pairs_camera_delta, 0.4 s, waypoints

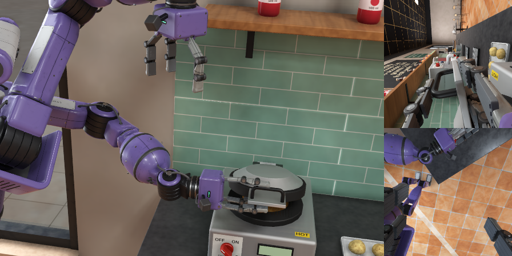R -29 -100 1096, -4 91 41, 58 36 -73, 128. L 184 177 1343, 99 9 -13, -6 97 23, 46. Camera 973, 4 -91 -42

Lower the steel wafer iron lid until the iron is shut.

R: position x=+1 y=+0 z=-1 rotation rx=+0.1 ry=+0.0 rz=+0.0 | L: position x=-4 y=+58 z=+11 rotation rx=+9.6 ry=+0.8 rz=-0.8 grip=-16
